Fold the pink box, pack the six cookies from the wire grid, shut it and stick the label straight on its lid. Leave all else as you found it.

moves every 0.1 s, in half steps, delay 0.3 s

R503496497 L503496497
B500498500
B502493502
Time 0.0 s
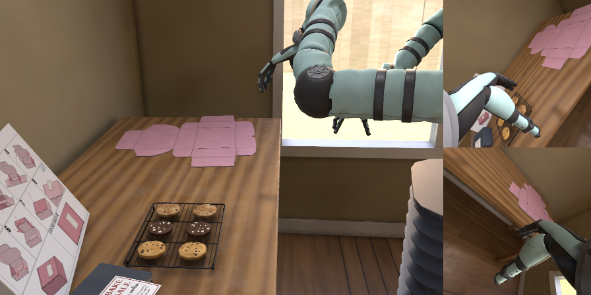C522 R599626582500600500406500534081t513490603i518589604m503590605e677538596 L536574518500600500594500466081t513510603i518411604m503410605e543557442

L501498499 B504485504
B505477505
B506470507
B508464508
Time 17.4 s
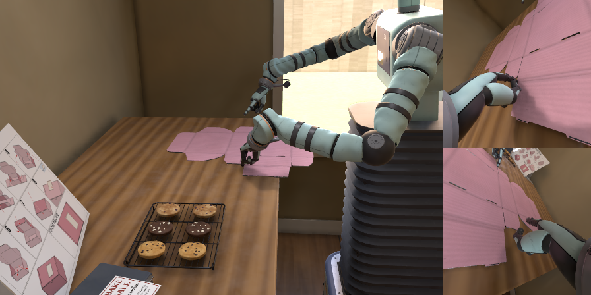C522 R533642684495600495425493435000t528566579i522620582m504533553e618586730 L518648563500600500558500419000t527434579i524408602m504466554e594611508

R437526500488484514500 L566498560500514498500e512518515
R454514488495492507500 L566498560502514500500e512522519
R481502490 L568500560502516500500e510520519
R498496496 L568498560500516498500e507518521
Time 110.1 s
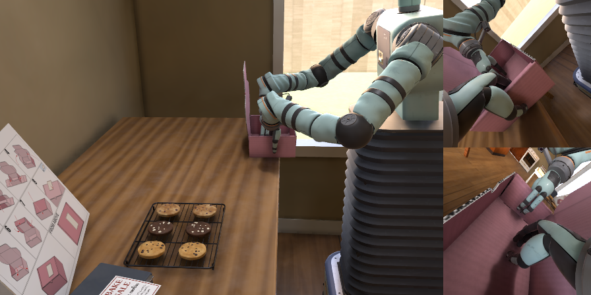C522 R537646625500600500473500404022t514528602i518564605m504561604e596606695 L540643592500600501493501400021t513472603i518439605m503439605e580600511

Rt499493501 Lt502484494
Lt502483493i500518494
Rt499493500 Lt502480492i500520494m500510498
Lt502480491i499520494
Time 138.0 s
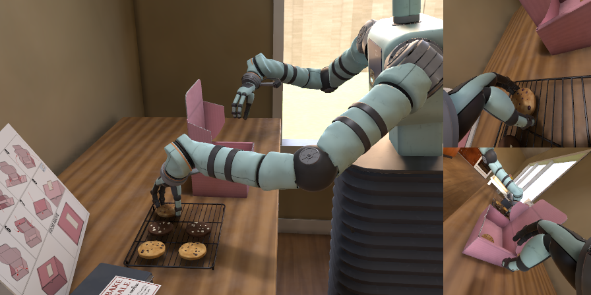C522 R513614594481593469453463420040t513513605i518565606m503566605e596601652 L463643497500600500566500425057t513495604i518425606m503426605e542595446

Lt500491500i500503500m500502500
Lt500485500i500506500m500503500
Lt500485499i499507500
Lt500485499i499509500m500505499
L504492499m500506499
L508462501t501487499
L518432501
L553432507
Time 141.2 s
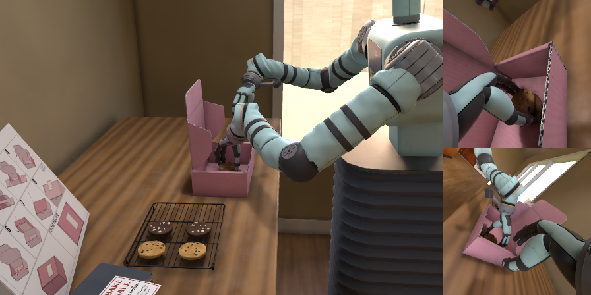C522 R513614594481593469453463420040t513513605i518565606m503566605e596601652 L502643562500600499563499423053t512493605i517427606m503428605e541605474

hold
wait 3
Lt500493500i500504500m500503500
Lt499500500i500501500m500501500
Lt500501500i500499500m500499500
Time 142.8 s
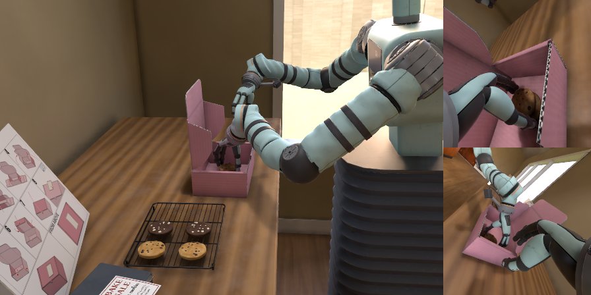C522 R513614594481593468453463420040t513513605i518565606m503566605e596601652 L502644562500600500564500423071t513502605i518418606m503419605e541605474

L502478498
L505444495m501500500
L521420489
L541412478
L544424452
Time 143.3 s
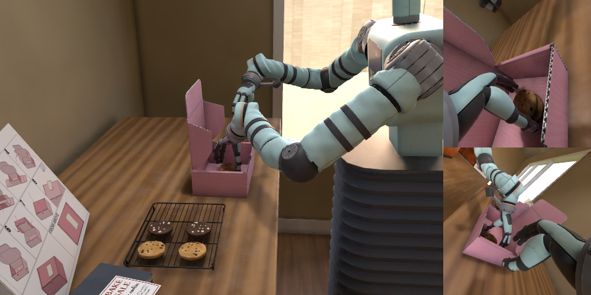C522 R513614594481593468453463420040t513513605i518565606m503566605e596601652 L502640562500600500564500423075t513505605i518417606m503417605e541604474

L529452417
L511476391
L497492379
L491500378
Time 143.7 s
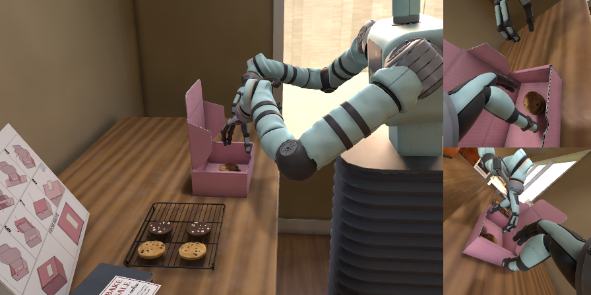C522 R513614594481593468453463420040t513513605i518565606m503566605e596601652 L509625557499600500564501423075t513505605i518417606m504417605e538600468

L489502378
L489500378
L489500378e556472409
L479502380e556472422
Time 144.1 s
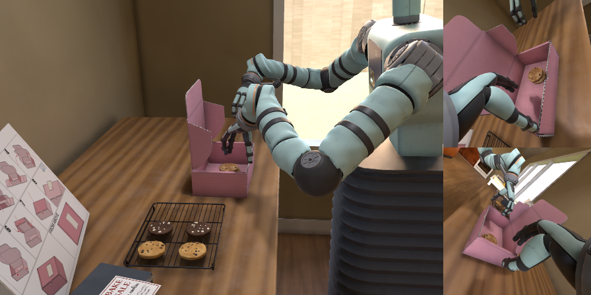C522 R513614594481593468453463420040t513513605i518565606m503566605e596601652 L508623529499600501564501423075t513505605i518417606m504417605e544598445

L464506386e548470439
L449508394498498500500e533474459
L434512402498496500500
L427516409
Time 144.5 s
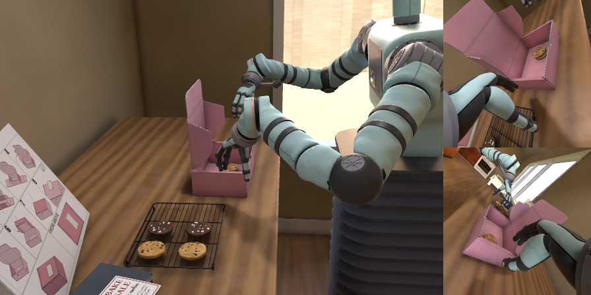C522 R514614594481593468453463420040t513513605i518565606m503566605e596601652 L504623503500600500563501423075t513505605i518417606m504417605e556591425

L423514412498496500500
L437528426
L461552453
L481552476500498502500
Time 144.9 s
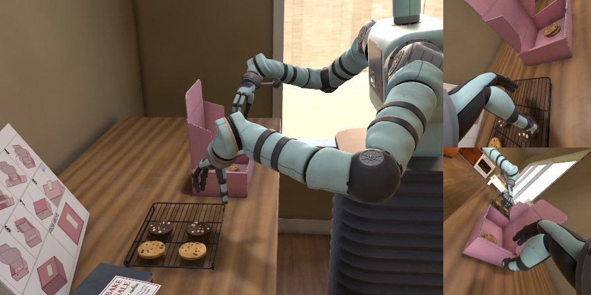C522 R513614594481593469453463420040t513513605i518565606m503566605e596601652 L491626484500600500564500424075t513505605i518417606m504417605e561587419

L495526493
hold
hold
L502498502498500500500
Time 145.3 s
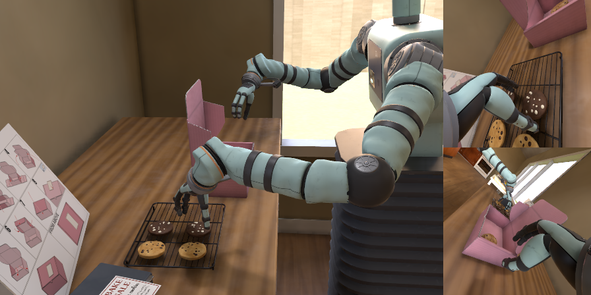C522 R513614594481593469453463420040t513513605i518565606m503566605e596601652 L481636472500600501566500425075t513505605i518417606m504417605e560590421

L508498503
L517498508
L517496510
L511496505
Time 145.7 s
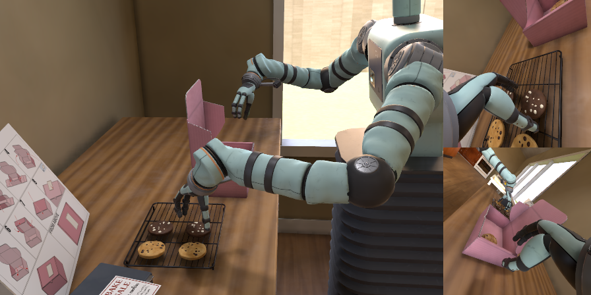C522 R513614594481593469453463420040t513513605i518565606m503566605e596601652 L481637472500600500566500425075t513505605i518417606m504417605e560591422

hold
hold
hold
hold
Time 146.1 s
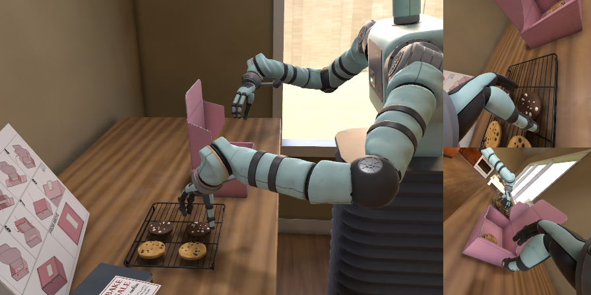C522 R513614594481593469453463420040t513513605i518565606m503566605e596601652 L483636474500600500566500425075t513505605i518417606m504417605e561591420

L502496502
hold
L502498502
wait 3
L504514497t500496500i500504500m500505500
L504530497
L502526498m500505500
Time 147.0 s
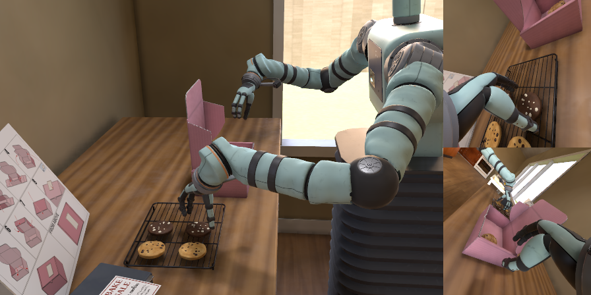C522 R513614594481593469453463420040t513513605i518565606m503566605e596601652 L483637474500600500566500425075t513505605i518417606m504417605e561591421

L502514500t500497500i500503500m500505500
Lt500497500i500503500m500505500
Lt500497500i500503500m500505500
L502498500t500497500i500503500m500505500
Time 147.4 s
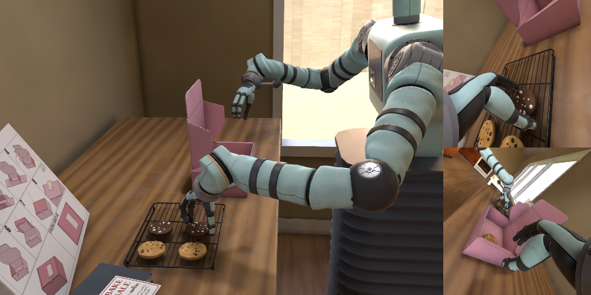C522 R513614594481593469453463420040t513513605i518565606m503566605e596601652 L483641474500600500566500425068t513501605i518421606m504421605e562593422

Lt500497500i500503500m500505500
Lt500497500i500503500m500505500
Lt500500499i500503500m499500500
Lt500502500i500504500
